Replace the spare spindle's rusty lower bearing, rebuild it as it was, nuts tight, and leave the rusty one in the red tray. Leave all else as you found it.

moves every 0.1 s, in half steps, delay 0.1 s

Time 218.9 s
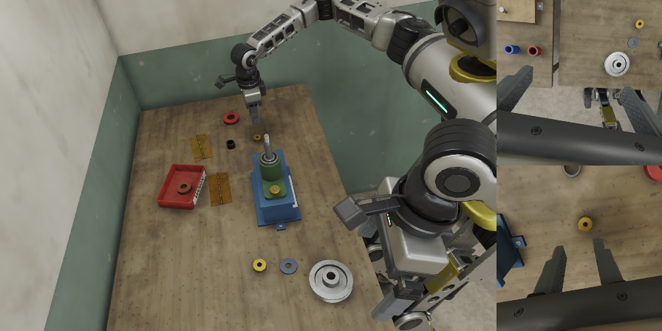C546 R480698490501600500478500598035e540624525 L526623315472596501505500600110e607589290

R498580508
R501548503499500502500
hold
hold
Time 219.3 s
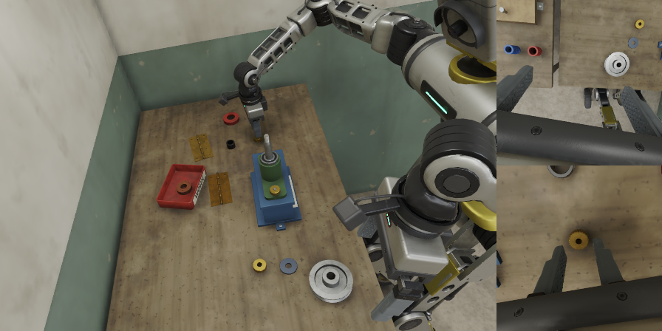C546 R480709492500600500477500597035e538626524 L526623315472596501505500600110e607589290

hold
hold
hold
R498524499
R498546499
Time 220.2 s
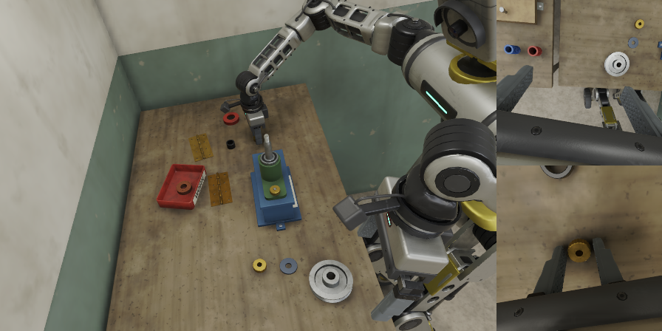C546 R479717491500600500477500597035e535628522 L526624315472596501505500600110e607589290

hold
hold
hold
R501496498500498500500
R502474488500490500500
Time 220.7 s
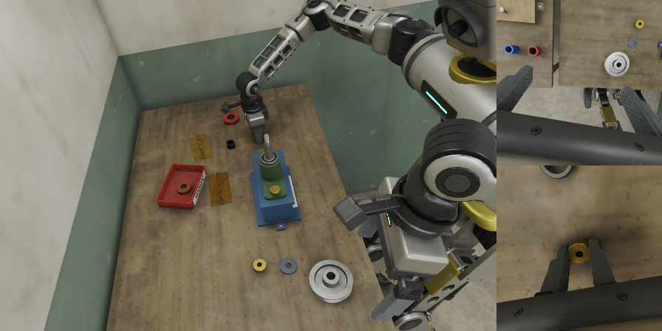C546 R479717491500600500476500597024e535628522 L526624315473596501505500600110e607589290

R505448473500478500500
R510430451500456500500
R516426431498436499500
R516428418497422501500
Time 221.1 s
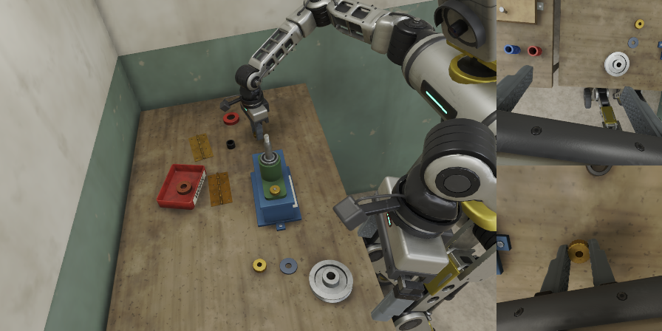C546 R481704482500600499449501586024e536625523 L526624315473596501505500600110e607589290

R518432414497416501500e480474483
R520438411497414501500e475470478
R521444409497416501500
R520452406497426501500
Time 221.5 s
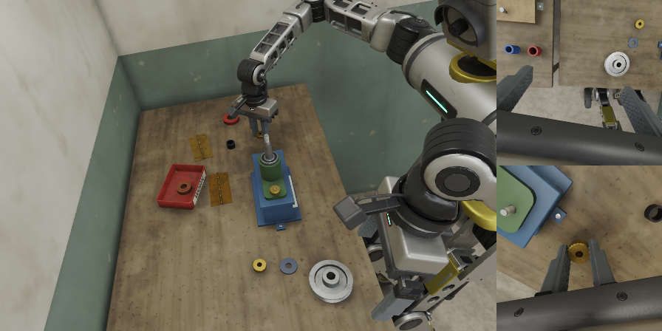C546 R486690463500600498408501540024e531619518 L526624315473596501505500600110e607589290

R518460410497440501500
R515486429497464501500
R512510452500486500500
R506514476500496500500
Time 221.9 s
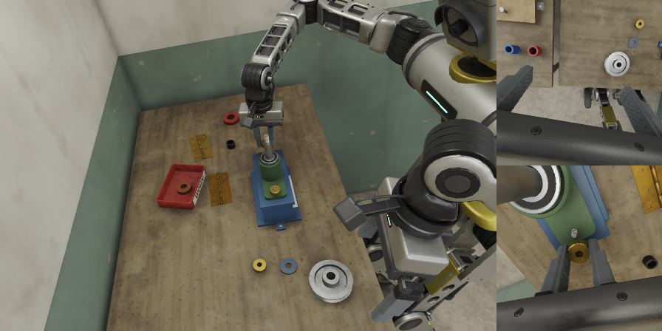C546 R489686448500600497401501511024e526617512 L526624315473596501505500600110e607589290

hold
hold
hold
R500506500
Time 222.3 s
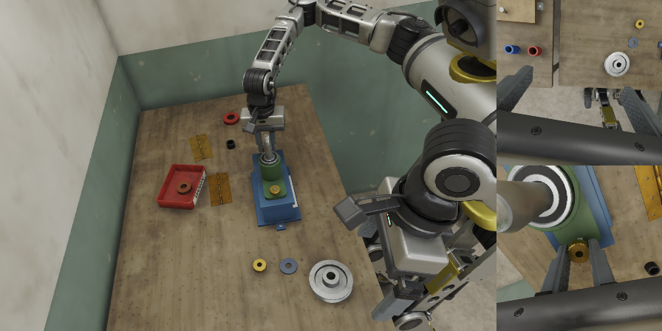C546 R489687447500600497401501510024e524618510 L526623315472596501505500600110e607589290

R500512500
R500518500
R499522502
R499520502
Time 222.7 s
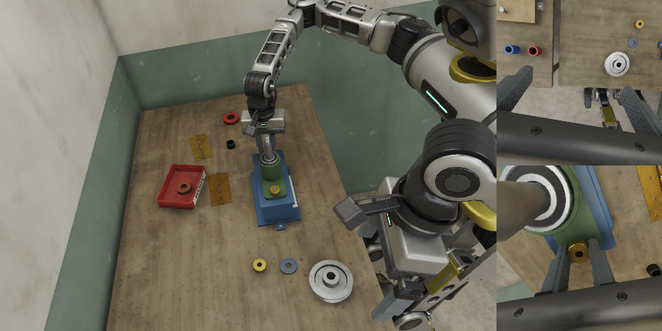C546 R489691447500600497401501510024e523619510 L526624315472596501505500600110e607589290

R500516500500508500500
R500510500501546498500e497498496
R500506500500588496500e500494500
R500506500500608496500
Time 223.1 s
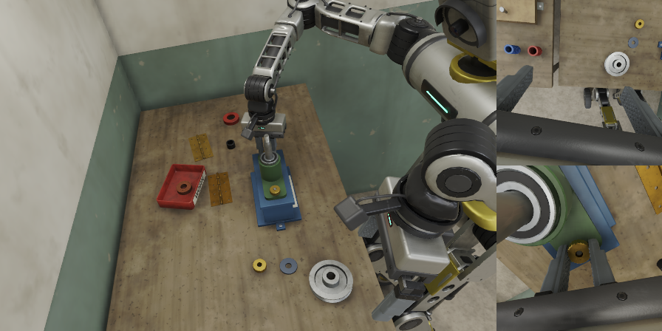C546 R489692446499600497409501541024e523619509 L527623315472596501505500600110e607589290

R500506500499612493500
R500506500499614493500
R500506500499614493500e497500496
R500506500499614493500
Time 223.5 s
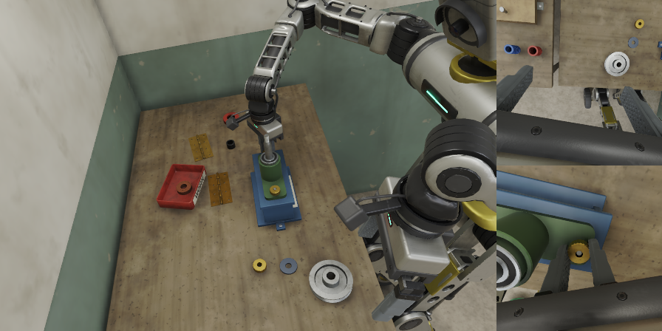C546 R489692447498600496466503594024e523619510 L527623315472596501505500600110e607589290

R500504500500616491500
R500504500498614495500e500498500
R500504500498614495500
R500504500498614495500
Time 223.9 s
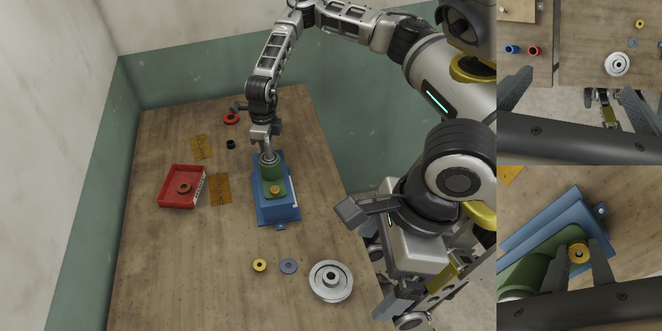C546 R489692447499600496546504589024e523618509 L526623315472596501505500600110e607589290

R500504500499616493500e497496494
R500500500500614496500
R500496500500612496500
R500494500498612495500
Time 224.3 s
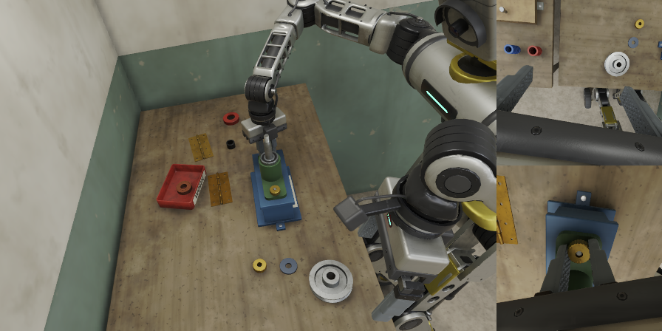C546 R489692446499600497597501526024e523618509 L526624315473596501505500600110e607589290

R500494500498604495500e499494497
R500494500500568496500
hold
hold
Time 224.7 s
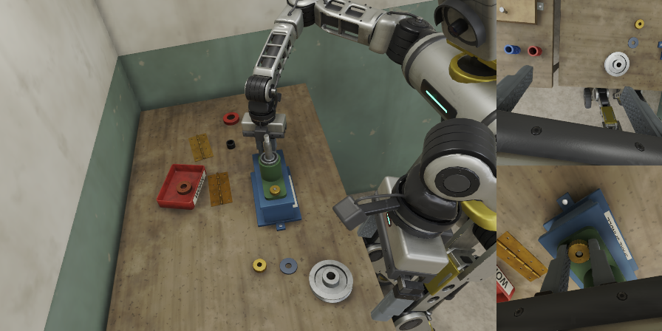C546 R489692446499600497597500477024e523617509 L526623315473596501505500600110e607589290

hold
R500494500499500497511
hold
hold
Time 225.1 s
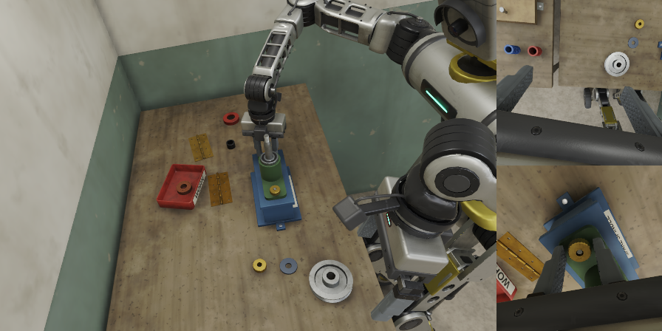C546 R489691446500600496597499476035e523617509 L526623315472596501505500600110e607589290

hold
R502504501502474501500
R502506501501428503500
R501506498501394503500
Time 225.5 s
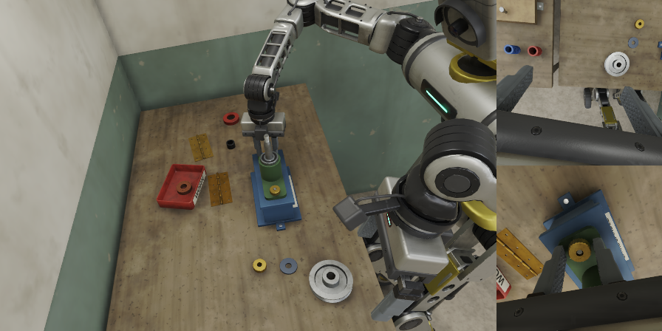C546 R489692447500600497600500500035e523618509 L526624315472596501505500600110e607589290

R500504500500382504500e500502500
R500502500498380504500
R500500500498380504500
R500500500500380504500e500500500
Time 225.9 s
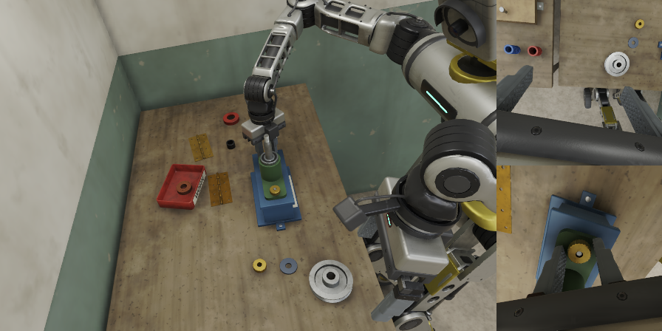C546 R489693446501600496565502576035e523619509 L526624315472596501505500600110e607589290

R500500500500378504500
R500500500500378504500
R500500500500380504500
R500500500500380504500e500498500
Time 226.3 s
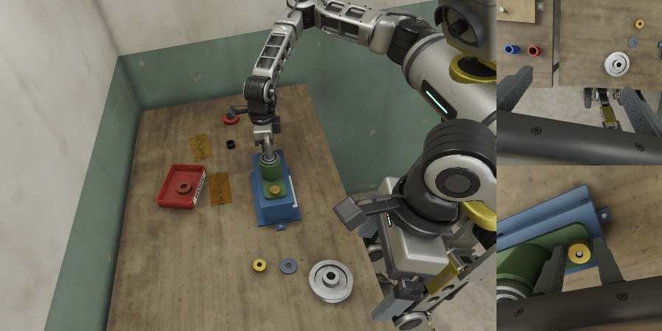C546 R489693447500600497483503598035e523619509 L526624315472596501505500600110e607589290

R500500500498380504500
R500500500498380504500
R500500500500380504500
R500500500500402504500e500498500
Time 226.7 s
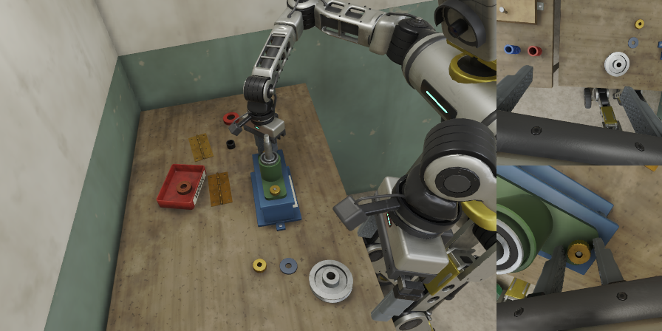C546 R489692446501600497413502550035e523620509 L526623315472596501505500600110e607589290

R500500500499442502500
R500500500499474502465
hold
R500500500500498500500
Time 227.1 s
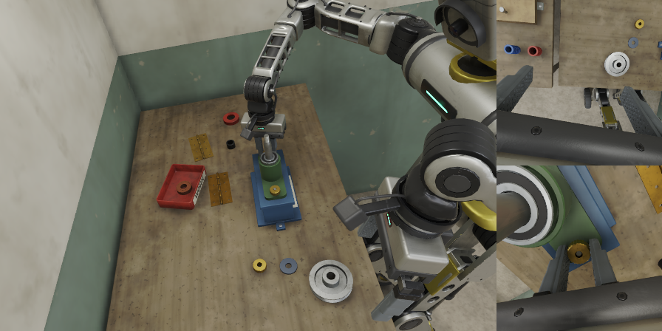C546 R489693446500600496403501524024e523619509 L526624315472596501505500600110e607589290

R500500500
R500500500500524500500
R500500500501566498500
R500500500500596496500
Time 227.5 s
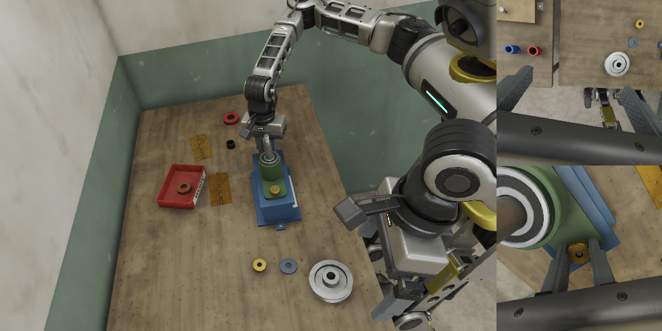C546 R489693446500600497410501544024e523619510 L526624315472596501505500600110e607589290

R500500500500606496500e499494497
R500500500499608493500
R500500500499608493500
R500500500499608493500
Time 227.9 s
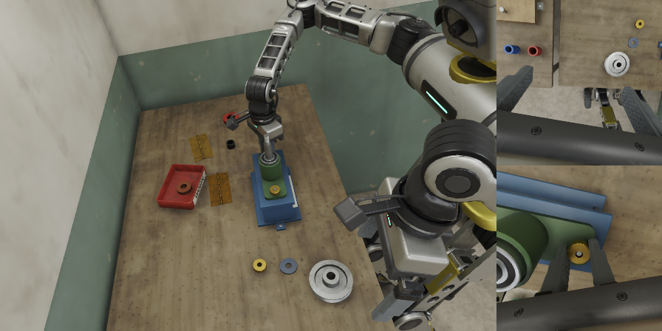C546 R489693447498600496466503594024e523619510 L526623315472596501505500600110e607589290

R500500500500610491500e497494496
R500500500498608495500
R500500500498608495500
R500500500498608495500
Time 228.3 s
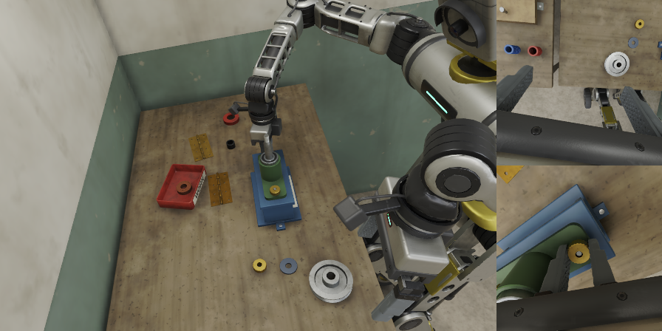C546 R489693446499600496542504591024e523619510 L526623315472596501505500600110e607589290

R500500500502610492500e497494496
R500500500500608496500
R500500500500608496500
R500500500500608496500
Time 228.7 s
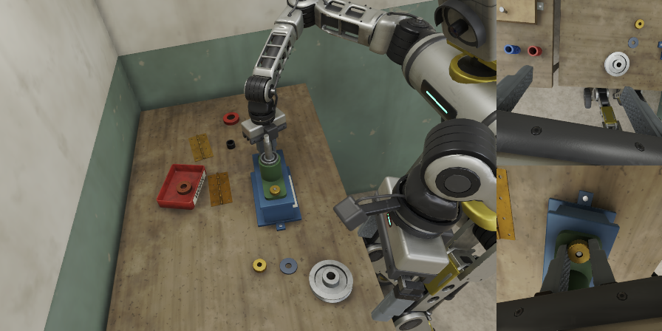C546 R489693446500600496591502542024e523618509 L526624315472596501505500600110e607589290

R500500500501606494500e497496496
R500500500501584494500
R500500500500542496500
R500500500499512497500
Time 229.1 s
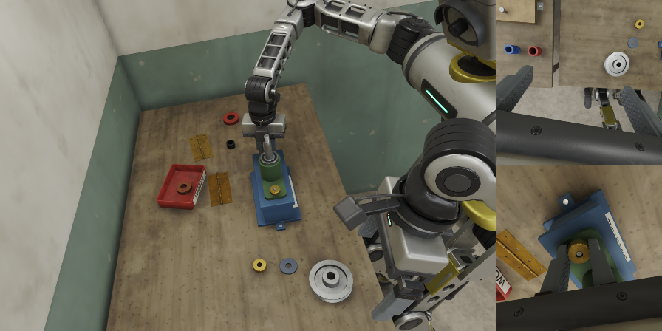C546 R489693446499600497597500477024e523618509 L526623315472596501505500600110e607589290

hold
hold
R500500500499500497511
hold
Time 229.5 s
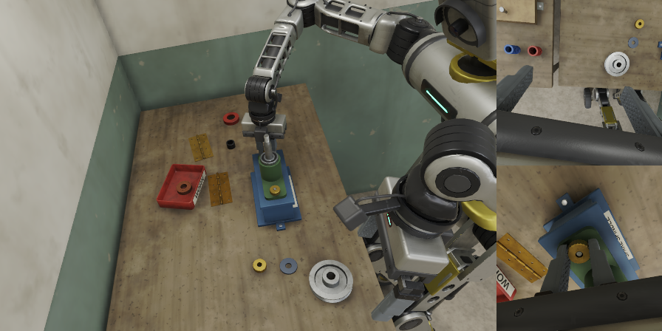C546 R489693446499600497597500476033e523618509 L526624315472596501505500600110e607589290

hold
hold
R500500500500474500500
R500500500501428503500
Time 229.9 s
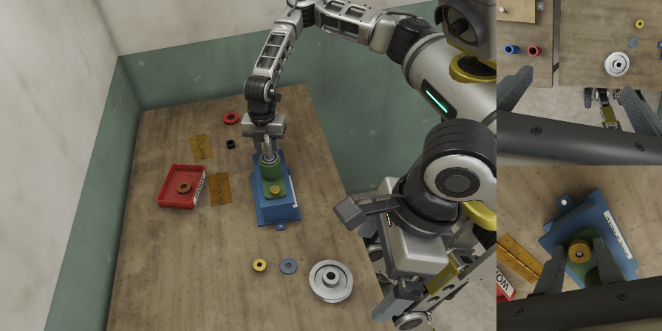C546 R489693446500600497598499483035e523618509 L526624315472596501505500600110e607589290

R500500500500392504500e499498497
R500500500498380504500
R500500500498380504500
R500500500500380504500
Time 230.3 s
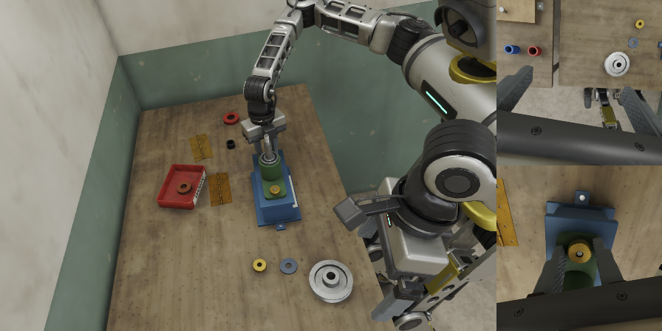C546 R489693446501600496580502560035e523618509 L526624315472596501505500600110e607589290

R500500500500380504500e500496500
R500500500500380504500
R500500500499380506500
R500500500500380504500
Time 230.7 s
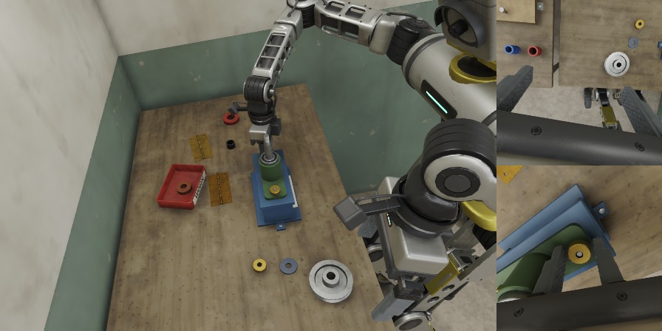C546 R489693446500600497505503600035e523619509 L526624315472596501505500600110e607589290

R500500500500380504500
R500500500498380504500e500500500
R500500500498380504500
R500500500500380504500
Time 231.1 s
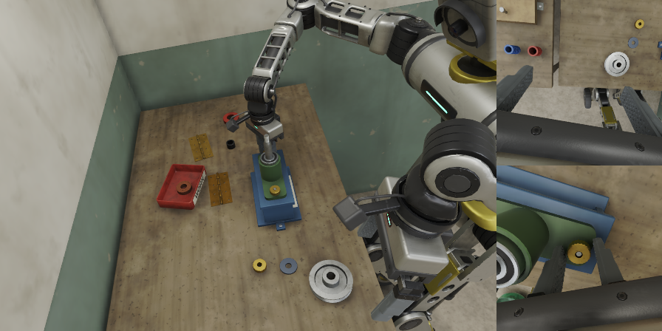C546 R489693447501600496426503567035e523619509 L526623315472596501505500600110e607589290

R500500500500402504500
R500500500499440502500
R500500500500474500465
R500500500500492500500
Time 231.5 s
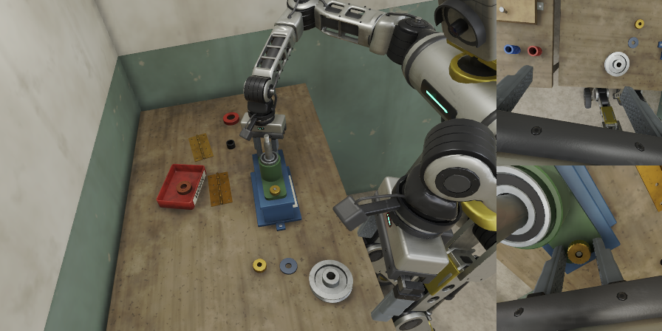C546 R489693447501600496403502524024e523620510 L526624315473596501505500600110e607589290

hold
hold
R500500500500524500500e499492497
R500500500501566498500
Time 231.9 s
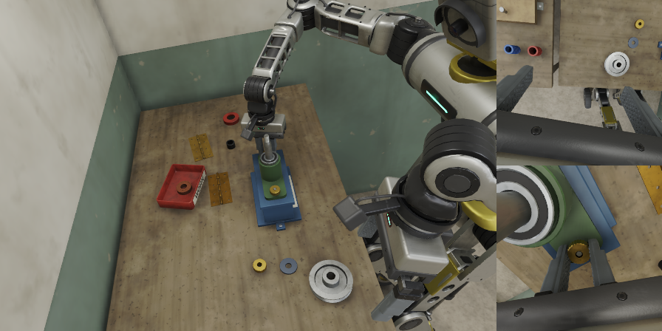C546 R489693447501600496403502525024e523620510 L526624315473596501505500600110e607589290

R500500500502596496500
R500500500500606496500
R500500500500608496500
R500500500499608493500e500494500
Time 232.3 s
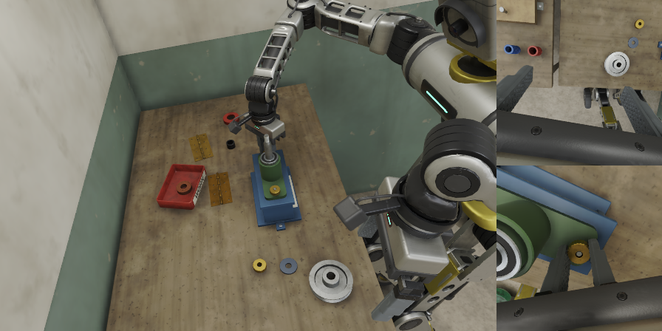C546 R489693447499600497449502586024e523620510 L526624315472596501505500600110e607589290

R500500500499608493500
R500500500500610491500
R500500500498608495500
R500500500498608495500e499496497
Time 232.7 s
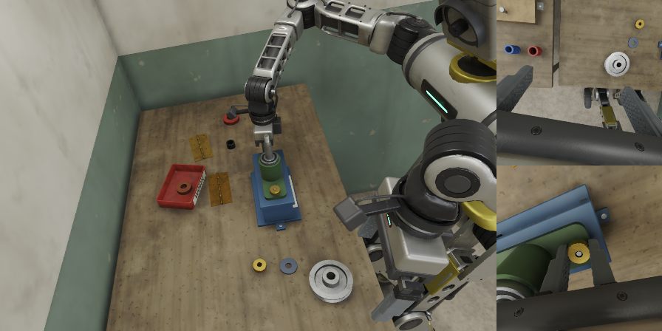C546 R489693446500600497524503597024e523619509 L526624315472596501505500600110e607589290

R500500500498608495500
R500500500502610492500
R500500500500608496500
R500500500500608496500e499492497
